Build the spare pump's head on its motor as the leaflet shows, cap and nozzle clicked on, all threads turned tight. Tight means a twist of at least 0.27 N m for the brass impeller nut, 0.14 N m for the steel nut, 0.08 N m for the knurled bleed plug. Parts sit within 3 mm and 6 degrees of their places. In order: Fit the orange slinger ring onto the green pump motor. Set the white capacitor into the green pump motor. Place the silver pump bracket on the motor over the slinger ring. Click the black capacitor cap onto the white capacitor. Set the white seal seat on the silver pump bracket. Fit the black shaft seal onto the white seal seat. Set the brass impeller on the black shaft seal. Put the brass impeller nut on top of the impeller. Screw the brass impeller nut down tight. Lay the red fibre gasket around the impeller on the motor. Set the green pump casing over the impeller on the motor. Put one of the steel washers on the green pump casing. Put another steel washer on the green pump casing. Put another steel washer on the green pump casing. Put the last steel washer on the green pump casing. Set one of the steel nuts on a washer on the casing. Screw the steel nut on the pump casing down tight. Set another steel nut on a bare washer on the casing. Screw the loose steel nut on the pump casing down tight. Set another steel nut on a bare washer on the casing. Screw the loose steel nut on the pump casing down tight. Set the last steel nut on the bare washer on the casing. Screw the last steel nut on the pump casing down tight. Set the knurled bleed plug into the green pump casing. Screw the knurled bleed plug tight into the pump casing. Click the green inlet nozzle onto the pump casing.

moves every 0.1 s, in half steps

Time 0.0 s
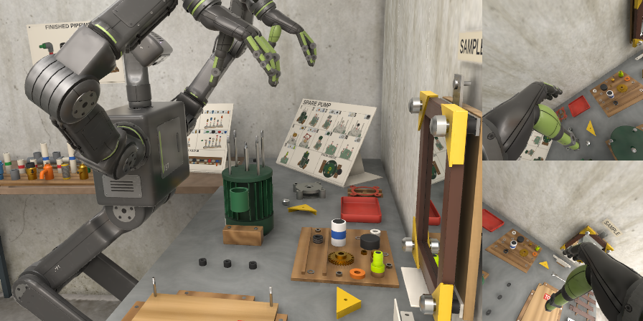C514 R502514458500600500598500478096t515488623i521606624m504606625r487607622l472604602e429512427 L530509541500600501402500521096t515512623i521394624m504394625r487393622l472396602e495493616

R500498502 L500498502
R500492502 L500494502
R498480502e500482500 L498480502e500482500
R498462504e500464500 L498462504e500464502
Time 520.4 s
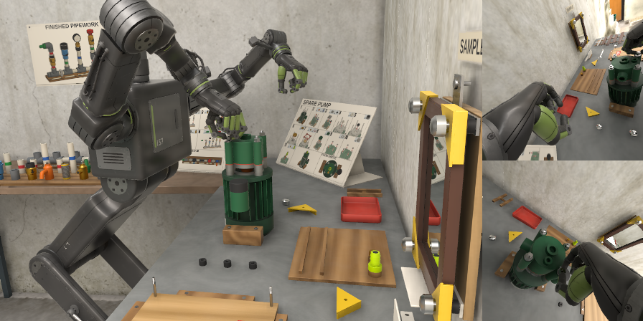C514 R490557521499600500591501458001t517535605i518558608m506544566r490541559l479540553e452485458 L536536595491597477443514581008t518470606i518436608m506456574r490460566l478461560e488533676

R496498500498616500500
R496498500498620500500e528460613
R496498500500620500500i501492496m500501498r500501499l500501499
R496498500500612500500t501505498i500494497m500501499
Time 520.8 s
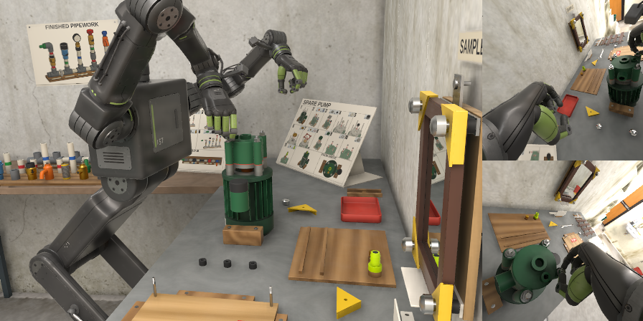C514 R489557522500600500526500403001t517535605i519558608m506544564r490542557l478541552e458476480 L536536595491597477443514581008t518470606i518436608m506456574r490460566l478461560e488533676

R496498500498570500500t500502499i500498499
Rt500499500i501501500m500499501r500499500l500499501
Rt500496501i500503500
Rt500496500i500503500
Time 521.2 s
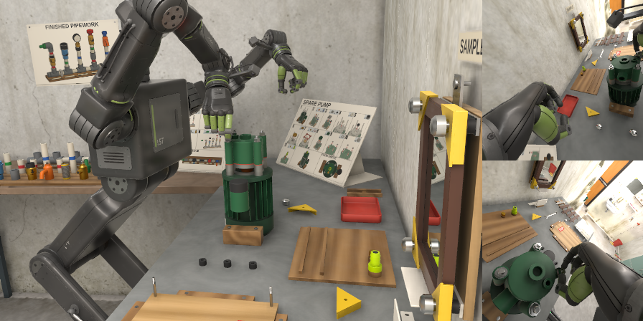C514 R489557522500600499506499400004t517533606i519560608m506544564r490541557l478540552e460476486 L536536595491597477443514581008t518470606i518436608m506456574r490460566l478461560e488533676

hold
Rt500500499i500502500m500500502r500500502l501500501
R500500498500492500500t501501500m500500506r500499504l500500503
R500500496502452500500t501500501m500500506
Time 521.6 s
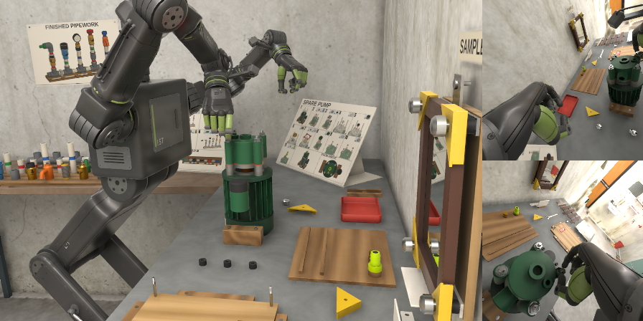C514 R489557522499600499508499400006t517531605i519562608m506543566r490541559l478540554e460476486 L536536595491597477443514581008t518470606i518436608m506456574r490460566l478461560e488533676

R500498496502408500500i499501500m500500506r500500506
R500498496500386500500m500500505r500500504l500500502e474514419
R500498496500380498500
R500498498500380498500r500500502
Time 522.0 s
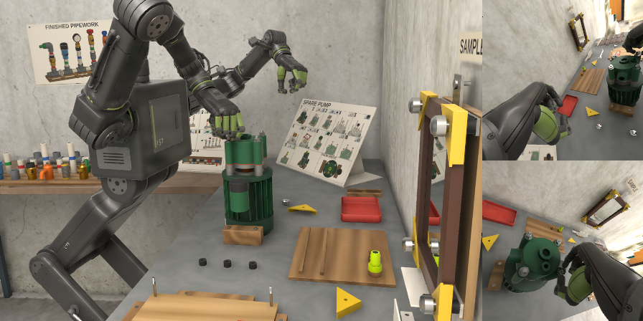C514 R489557521499600499575500434007t517531606i518563608m506543573r490540564l478540556e455480469 L536536595491597477443514581008t518470606i518436608m506456574r490460566l478461560e488533676

R502498498500380500500l501500502e463564378
R502500498500388500500
R502498498500394498500
R500498498500400498500l500500501
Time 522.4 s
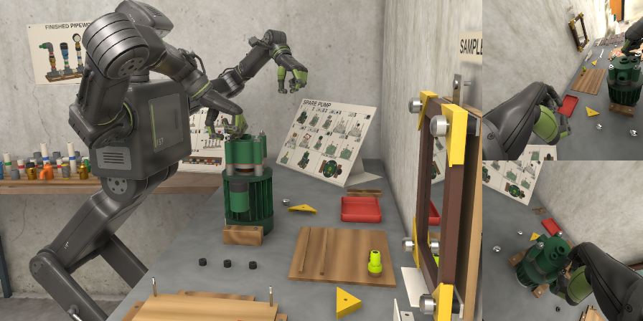C514 R490557521499600499599501512008t517531607i518563608m506543574r490540565l479540558e447496445 L536536595491597477443514581008t518470606i518436608m506456574r490460566l478461560e488533676

R502498498500406500500l500499501e469576438
R502500500500410500500
R502500500502422500500
R500498500502434498500
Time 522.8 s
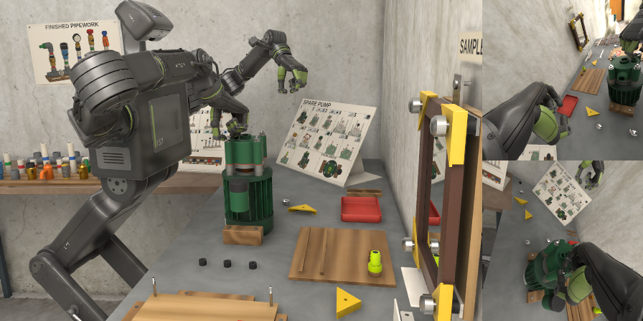C514 R490557522499600500567501574008t517531607i518563608m507543574r490540566l479539559e443511435 L536536595491597477443514581008t518470606i518436608m506456574r490460566l478461560e488533676

R500498498500438498500
R498500500500436500500e524532501
R498500500498422500500
R498500502498404500500
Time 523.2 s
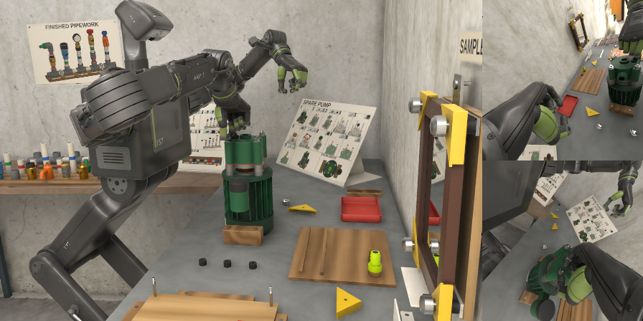C514 R490557522499600499520501598008t517531607i518563608m507543574r490540566l479539559e448519434 L536536595491597477443514581008t518470606i518436608m506456574r490460566l478461560e488533676

R498502502500390500500e576540536
R498500502500384498500
R496498502500380498500
R496500500500380500500t500502500i500497500e584516576
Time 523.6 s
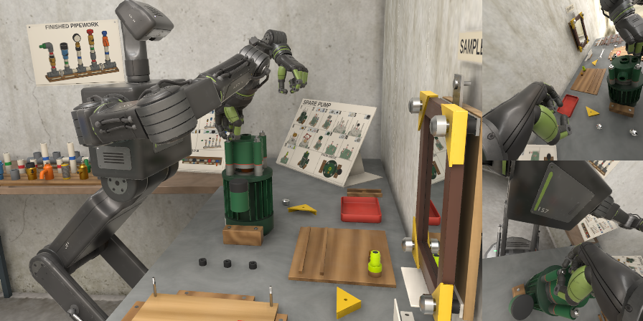C514 R490557523499600499447500585008t517531607i518563608m507543574r490540566l479539559e466527444 L537536595491597477443514581008t518470606i518436608m506456574r490460566l478461560e488533676

R496500500500380500500t500505500i501494500
R494498500500380498500e567496584
R496498498498414498500i501494500e539484558
R496498498t500498499i500498499e511476523
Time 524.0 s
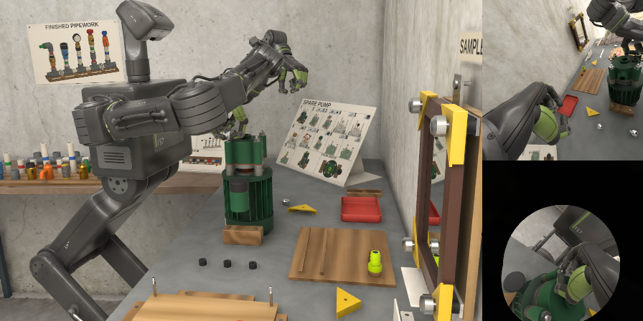C514 R490557523499600500402499520002t518534607i518559609m507543574r490540566l479539559e479526460 L537537595491597477443514581008t518470606i518436608m506456574r490460566l478461560e488533676

R498500498498528498500t500501498i501496497m500500499e483480481
R500500496498582498500t500505496i501494495m500500497r500500497l501500497
R502498494500612500500t500508496i501493496
R502498496500622500500t501507497m500500497
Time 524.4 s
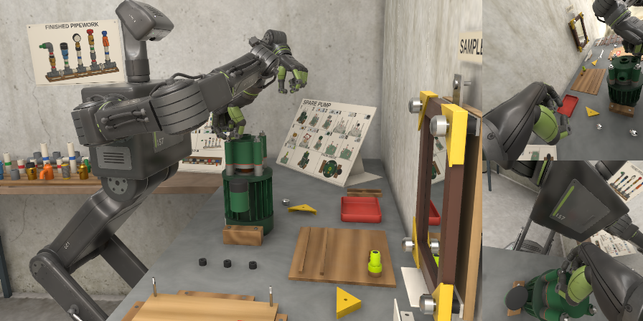C514 R490558523499600499431500572001t517534605i518558608m507543571r491540563l479539557e471524450 L536536595491597477443514581008t518470606i518436608m506456574r490460566l478461560e488533676

R500498496500622500500i502492497m500500497r500500497l501500497
R500498496500622498500m500500497e408474433
R500496496502618498500m500500497r500500497
R498496494502610498500m500500497r499500497l500500498
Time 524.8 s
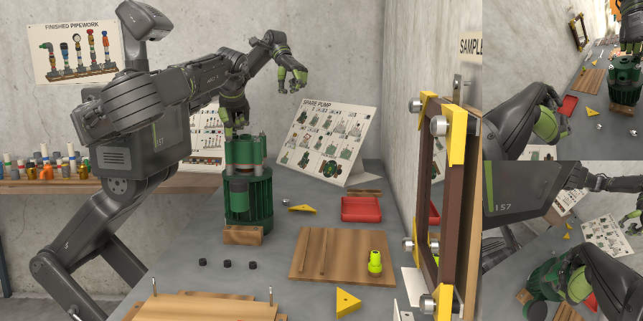C514 R490558522499600498500502600001t517534606i520557608m507543568r491540560l480539554e453520437 L536536595491597477443514581008t518470606i518436608m506456574r490460566l478461560e488533676

R498498494502600500500e431450478
R496498496502582500500t502506497i500492495m500500497r500501498l500501498
R496498498502566498500t501507497i500492495m500500497r500501498
R498498498500560498500t501507498l500501499
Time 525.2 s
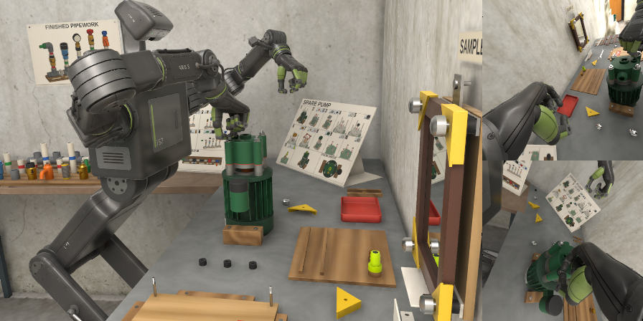C514 R490557522499600499563501578000t517536605i518557608m507544564r490541557l479540552e442510435 L536536595491597477443514581008t518470606i518436608m506456574r490460566l478461560e488533676

R500498498500564498500i502491495m500501498r499501499l500501499
R498498496500576500500r500501499e492438529
R498498496502584500500l500501499
R498498498500590500500m500501500r500502499l500501499
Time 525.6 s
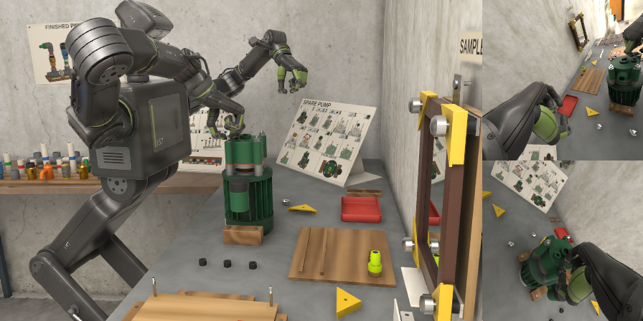C514 R490557521499600499595501531000t517536605i520557609m507545563r490542556l478541551e441498440 L536536595491597477443514581008t518470606i518436608m506456574r490460566l478461560e488533676

R496500498500596500500
R496500498500604500500e534412602
R496500496502612500500
R496500496502618500500e533430628
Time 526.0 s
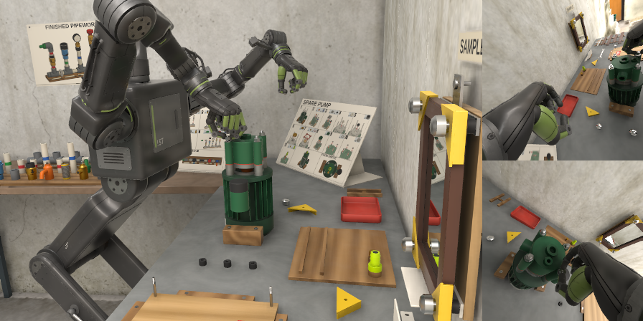C514 R490557521500600500589500455001t517535606i520557609m507545563r490543556l478542551e448481461 L536536595491597477443514581008t518470606i518436608m506456574r490460566l478461560e488533676

R496500498500620500500
R494500498500622500500
R494500498500620500500e527484597
R494500500500606500500t500505498i500493496
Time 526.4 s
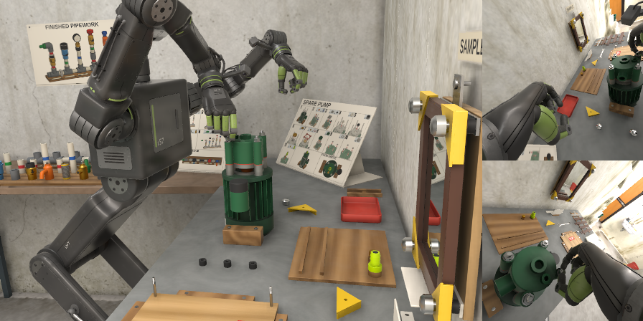C514 R489557522500600499522499402002t518535606i520557609m507545563r490543556l478542551e455473484 L537537595491597477443514581008t518470606i518436608m506456574r490460566l478461560e488533676

R496500500500558500500t500501499i500498499
Rt500499500i500501500
Rt500496501i501504500
Rt499495501i500505500
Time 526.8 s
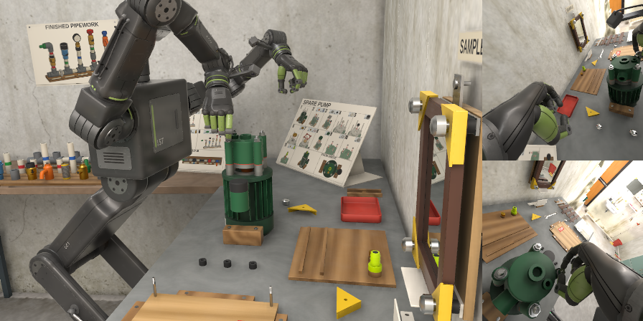C514 R489556522500600499505499400004t518533606i519559609m507545563r490543556l478542551e457473489 L536536595491597477443514581008t518470606i518436608m506456574r490460566l478461560e488533676

hold
Rt500499499i499503499m500499503r500499502l500499501
Rt500501500m500499506r500497503l501498505
Ri499500499r500499505l500499504
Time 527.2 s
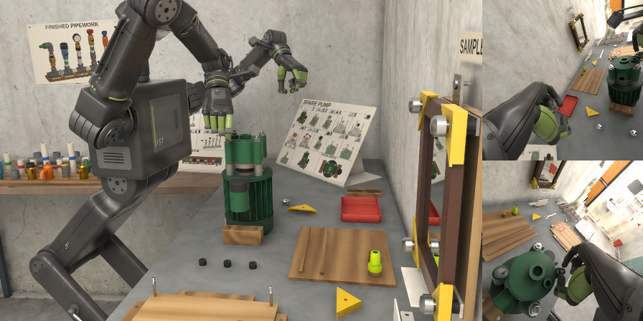C514 R489557522500600499506499400009t517530606i519563608m507544567r490541558l478540553e457473489 L536536595491597477443514581008t518470606i518436608m506456574r490460566l478461560e488533676

Rm500500506r500499503l501498504
R500498498m500500505r500501505l500499505
Rm500499505r500499505
Rr500499505
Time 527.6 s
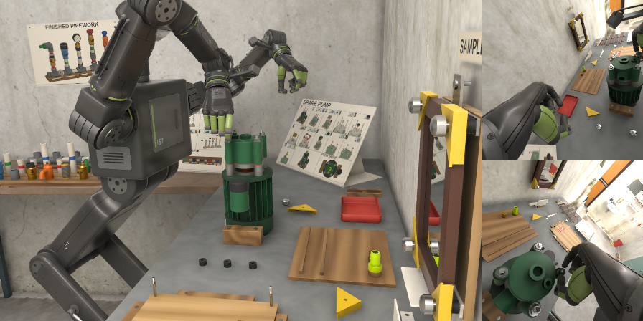C514 R489557522500600499506499400008t517531607i518563608m507544573r490541564l478539559e457473489 L536536595491597477443514581008t518470606i518436608m506456574r490460566l478461560e488533676

hold
hold
R500500498500466500500
R500500496500418500500
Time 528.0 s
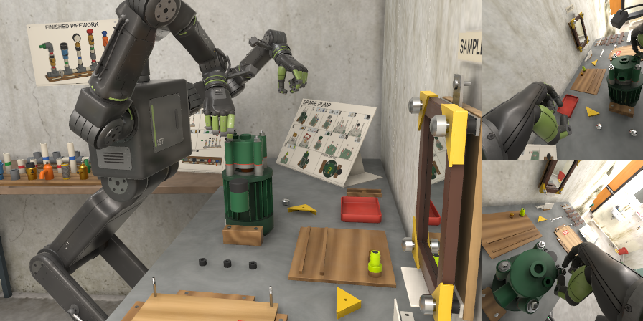C514 R489557522499600499524499403007t517531607i518563608m507543574r490540566l478539559e456473488 L536536595491597477443514581008t518470606i518436608m506456574r490460566l478461560e488533676

R500498494502388500500e474508421
R500498494502382500500
R500498496500382498500
R500498498500380498500e467558376
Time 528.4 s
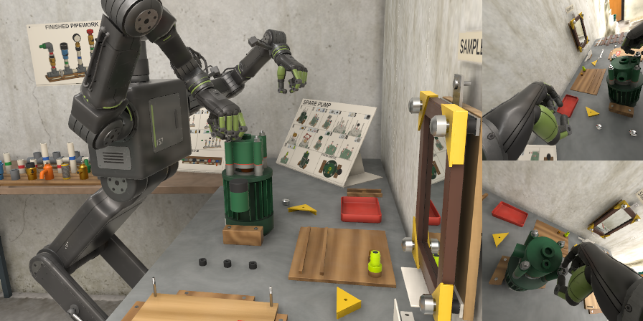C514 R490557521499600500590500456007t517531607i518563608m507543574r490540566l478539559e450478467 L536536595491597477443514581008t518470606i518436608m506456574r490460566l478461560e488533676

R502498500500386498500
R502498500500394500500
R502500498500400500500e465584410
R502498498500408498500
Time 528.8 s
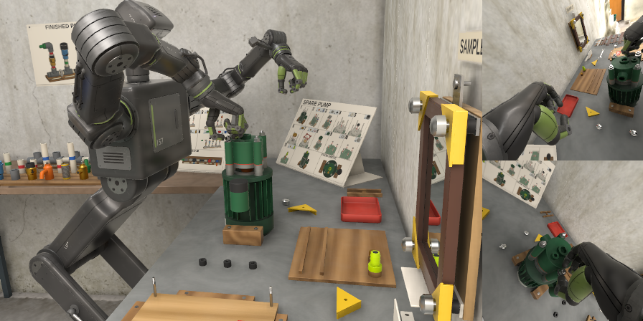C514 R490557521499600499595501532007t517531607i518563608m507543574r490540566l478539559e443494443 L536536595491597477443514581008t518470606i518436608m506456574r490460566l478461560e488533676

R500498500500412498500
R500498500500420498500e504578460
R502500498502430500500
R502500498500436500500
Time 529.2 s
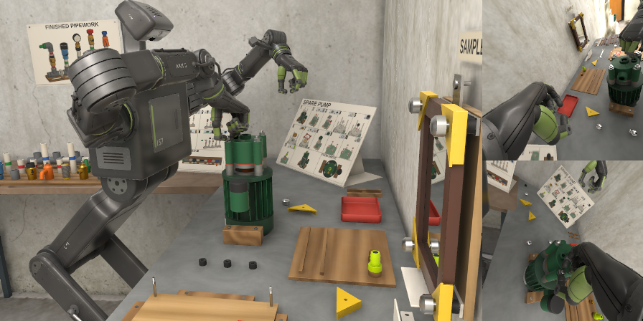C514 R491557522499600500563501578007t517531607i518563608m507543574r490540566l478539559e442510435 L536536595491597477443514581008t518470606i518436608m506456574r490460566l478461560e488533676

R500500500500438500500
R496500502500430500500
R496500502500416498500
R498502500498400498500e566538526
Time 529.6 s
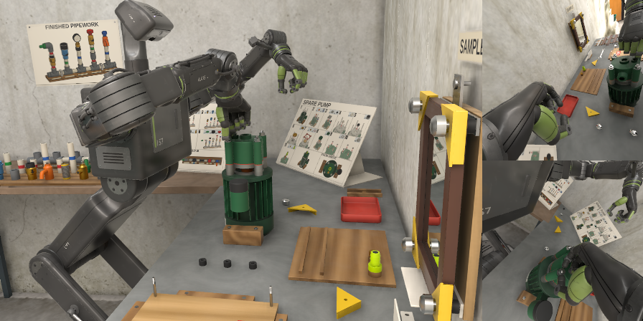C514 R490557522499600500511500599007t517531607i518563608m507543574r490540566l478539559e450519435 L536536595491597477443514581008t518470606i518436608m506456574r490460566l478461560e488533676

R498502500498390500500
R498498502500384500500
R496498502500378498500e588522569
R496500502500378498500t500505500i500495500
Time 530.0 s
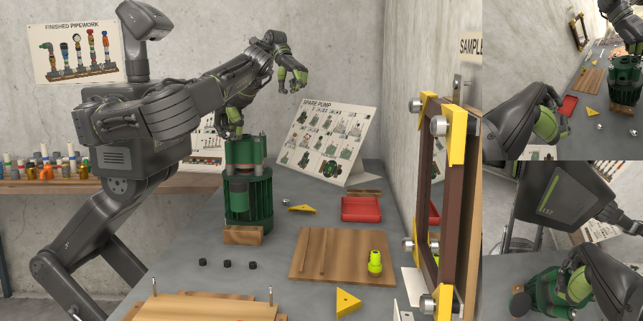C514 R490557523500600500431500573007t517531607i518563608m507543574r490540566l478539559e467526446 L537536595491597477443514581008t518470606i518436608m506456574r490460566l478461560e488533676

R494500500498378498500e575508584
R494498498498392498500i500495500e556488577
R496498498498434500500t500498499i500499499e529474549
R498498498498488500500t501501498i501497498m500500499r500500499
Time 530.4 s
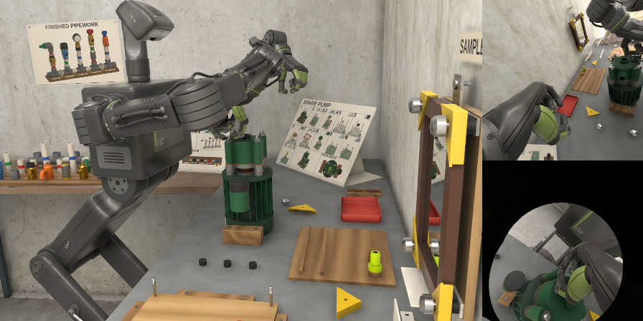C514 R490557523499600500402499519003t517533607i518560608m507543574r490540566l478539559e479525460 L537537595491597477443514581008t518470606i518436608m506456574r490460566l478461560e488533676

R498500496500552498500t501504497i501494496m500500497r500500497l501501497e474486467
R500500496500598498500t501507497i501492496
R502498494500618500500m500500497r500500497
R502498496500622500500t501506497i502492496m500500497r500500497l501501498
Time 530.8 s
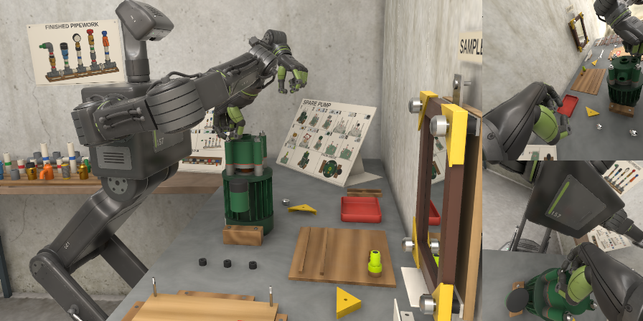C514 R490558523499600499437500578001t517535605i518558608m507543570r490540563l479540556e470523449 L536536595491597477443514581008t518470606i518436608m506456574r490460566l478461560e488533676

R500498496500624500500m500500497r500500497l500500498
R500498496502620500500t501506498m500500497r500500497l500500498e409470439
R498496496502614500500i501492496m500500497r500500497l500500498
R498496496502606498500m500500497l500501498
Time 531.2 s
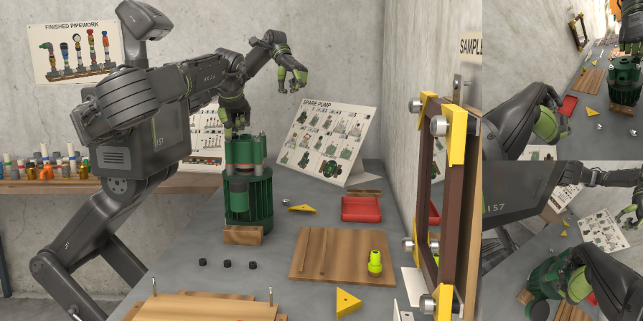C514 R491558522499600499517502599000t517535605i519557608m507543567r490540559l479540554e452518436 L536536595491597477443514581008t518470606i518436608m506456574r490460566l478461560e488533676

R498496496502592498500m500500497r500501497l500501498
R498496498502574498500t502507497i501493496l500501498e456452496
R498496500502562500500m500501498
R500496498502560500500t502507498r499501499
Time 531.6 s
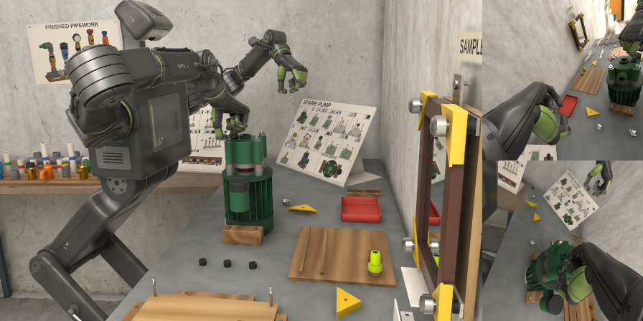C514 R490558521499600499566501575000t518536605i519556608m507544564r491541557l478541552e442508435 L536536595491597477443514581008t518470606i518436608m506456574r490460566l478461560e488533676

R500498498500568500500i501492495r499502499
R498498498500578500500m500501499
R498496498500586500500e505424550
R498498498500594500500
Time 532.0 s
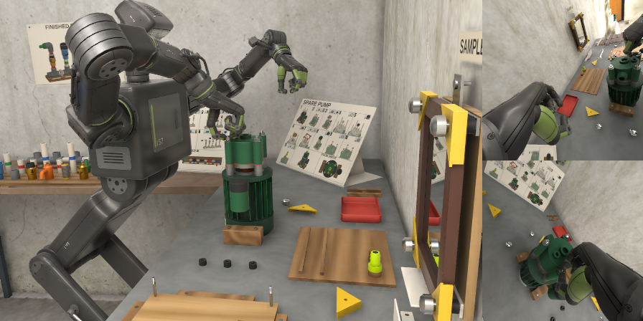C514 R490557521499600499596501526000t518536606i518557608m507545563r490542556l478541551e441496441 L536536595491597477443514581008t518470606i518436608m506456574r490460566l478461560e488533676

R498498498500598500500
R498498500502604500500e532416608
R498498500500614500500
R496498500500620500500
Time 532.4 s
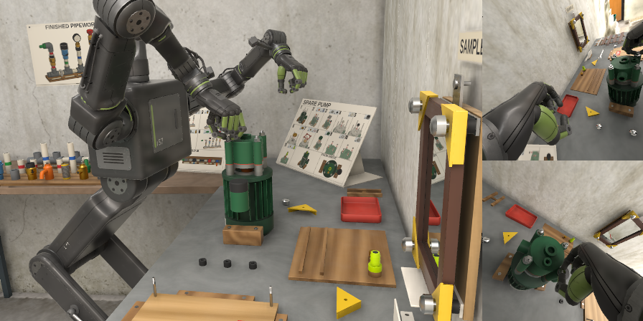C514 R490557521500600499586500449001t517535606i518557609m507545563r490542556l478541551e448478464 L536536595491597477443514581008t518470606i518436608m506456574r490460566l478461560e488533676

R496498500500622500500e531456625
R496498500500622502500
R496498500500622502500
R496498500502592502500t501504498i501495497
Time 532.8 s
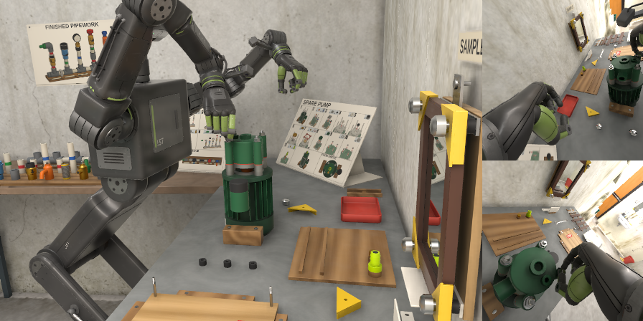C514 R489557522500600499525499403001t517535606i518557609m507545563r490542556l478541551e455472487 L536536595491597477443514581008t518470606i518436608m506456574r490460566l478461560e488533676

R498498500500544500500t500499500i500499500
R498498498t500497500i500502500
Rt500496500i500504499
Rt500496500i499504499
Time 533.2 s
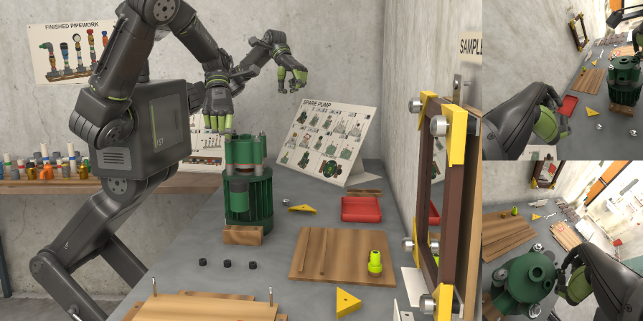C514 R489557522500600499505499400006t517532606i518560609m507545563r490542556l478541551e456472490 L536536595491597477443514581008t518470606i518436608m506456574r490460566l478461560e488533676

hold
Rt500500501i499503500m500499505r500500503l500499502
R498500498502474500500t500501500i500501499m500499506r500499504l500498505e491496490
R500500496502426500500m500500506r500498507l500499504
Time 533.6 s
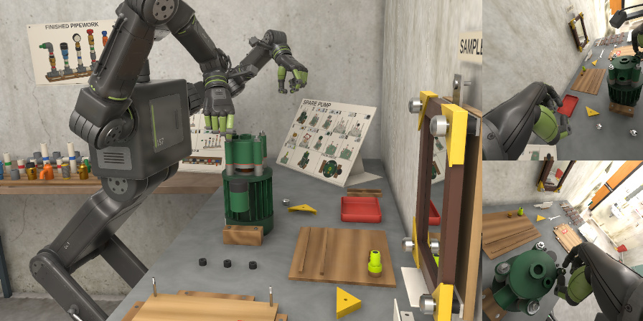C514 R489557522500600500520500402008t517531607i518563608m507544567r490542559l478540554e455472489 L537536595491597477443514581008t518470606i518436608m506456574r490460566l478461560e488533676

R500498494500392500500m499500506r500499504
R500498496500382500500m499500505r500500504l501500502
R500498498500382498500m500500502r500500502e470532391
R502498498500380498500m500500502r500500502l500500502
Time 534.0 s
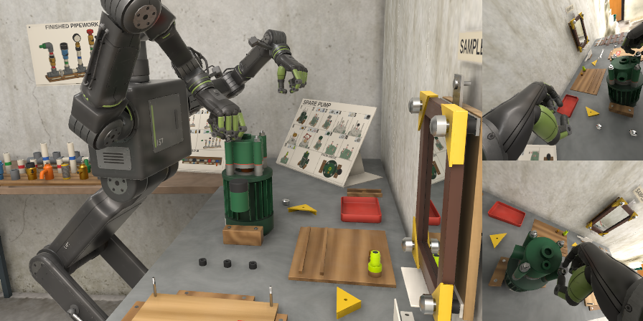C514 R490557521499600500582500443008t517531606i518563608m506544572r490541564l479540557e449476469 L536536595491597477443514581008t518470606i518436608m506456574r490460566l478461560e488533676

R502498498500384500500m500500502r500500502l500500502e465568374
R502498498500392500500r500500502
R500500498500400498500
R500500498500408498500r500499501
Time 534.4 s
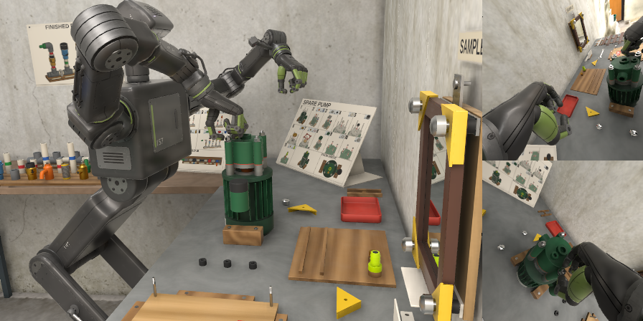C514 R490557521499600499596501529008t517531606i518563608m506544574r490541566l478540559e443493445 L536536595491597477443514581008t518470606i518436608m506456574r490460566l478461560e488533676

R502498500500412500500l501499501
R502498500500418500500
R500498500502428498500e510570471
R500500498502436498500
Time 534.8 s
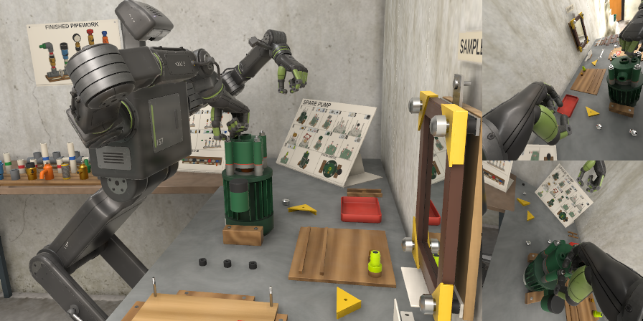C514 R490557522499600500569501572008t517531606i518563608m506544574r490540566l479539560e442508435 L536536595491597477443514581008t518470606i518436608m506456574r490460566l478461560e488533676

R500500498500438500500
R498500500498432500500
R498500502498418500500
R498502502500404500500e561542521
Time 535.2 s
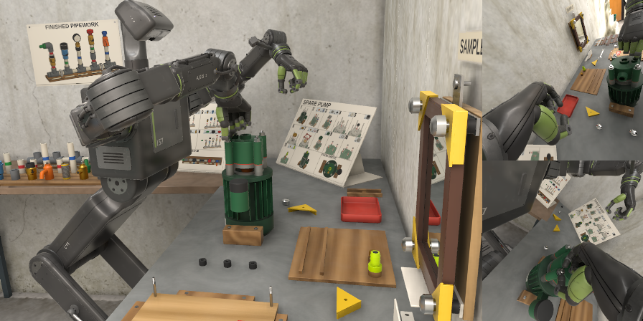C514 R491557522499600499515501599007t517531606i518563608m506544574r490540566l479539560e449518435 L536536595491597477443514581008t518470606i518436608m506456574r490460566l478461560e488533676

R496502502500392498500
R496500502500384498500e585528553
R496498500500380498500
R496498500500378498500t500505500i500496500e586514579
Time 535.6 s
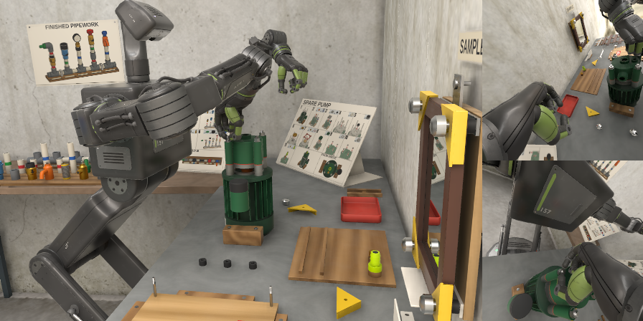C514 R490558523499600500435499576007t517531606i518563608m506544574r490540566l479539560e466525445 L537536595491597477443514581008t518470606i518436608m506456574r490460566l478461560e488533676

R496500500498380498500i500495500
R496500500498386498500e567500586
R496498498498426498500t500497500i500495500
R496498498498478498500t500499499i500498499r500500499
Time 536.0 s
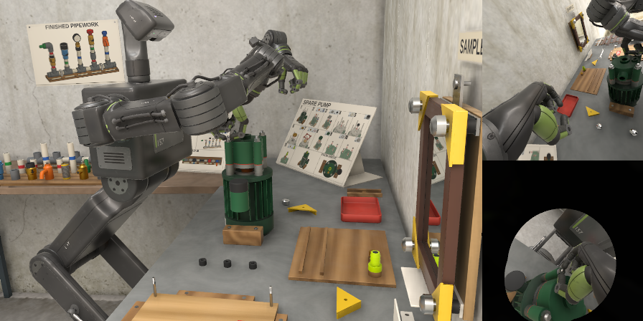C514 R490557523499600500402499520003t517533606i518559609m506544574r490540566l479539560e479526460 L537537595491597477443514581008t518470606i518436608m506456574r490460566l478461560e488533676

R498498496498540498500t501503498i501495497m500500497r500500497l500500498
R500500496498590500500t501507496i501494495e455496438
R502498494500614500500t501506497m500500497r500500497l501500497
R502498496500620500500t501507498i501493497m500500497r500500497l501501497e422484420
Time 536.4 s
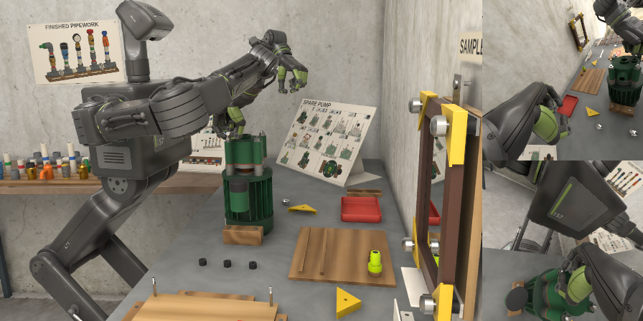C514 R490558523499600499425500567002t517535605i518559607m506544571r490540564l479539558e471526450 L537536595491597477443514581008t518470606i518436608m506456574r490460566l478461560e488533676

R500498496500622500500t501506498m500500497r500500497
R500498496500622500500m500500497r500500497l500500498e408470435
R500500494502616500500i502492496m500500497r500500497l500500498
R498500496502610500500m500500497l500500498
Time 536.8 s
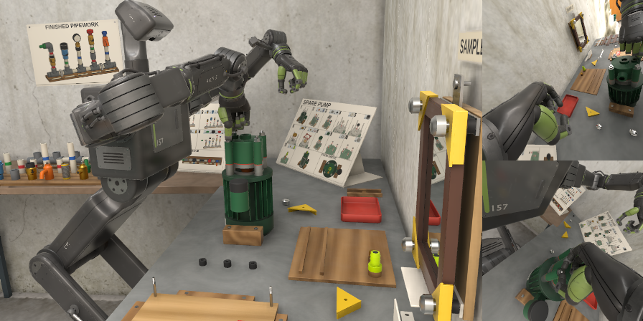C514 R490558522499600499503501600001t518535605i518559608m506544568r490540560l479539555e453520436 L536536595491597477443514581008t518470606i518436608m506456574r490460566l478461560e488533676

R498498496502596500500m500500497r500501497l500501498e435448482
R496500496502578500500t501507497i501492496m500500497l500501498
R496502496500566500500
R496502496500562500500m500501498r500501499l500501499
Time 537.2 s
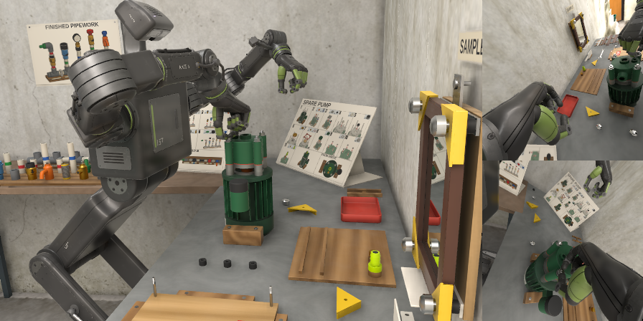C514 R491557522499600500560501580001t517535606i519558608m506544564r490541557l479540552e443510434 L536536595491597477443514581008t518470606i518436608m506456574r490460566l478461560e488533676

R496502498500568500500l500501499
R496502498500578500500r500501499
R496502498500584500500r500501499l500501499
R494502498500590500500e520418565
